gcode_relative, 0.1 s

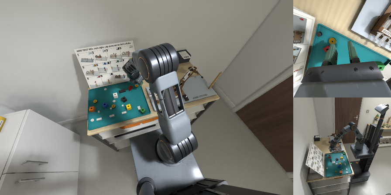R 543 38 92, 18 -27 -95, -82 -58 1, 31. Base. Camera 8 145 682, 54 -17 -82, -30 -95 0

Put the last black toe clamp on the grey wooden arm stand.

G91 G1 X4.1 Y24.2 Z-5.2 A-2.2 B-1.1 C-7.1 S31.5
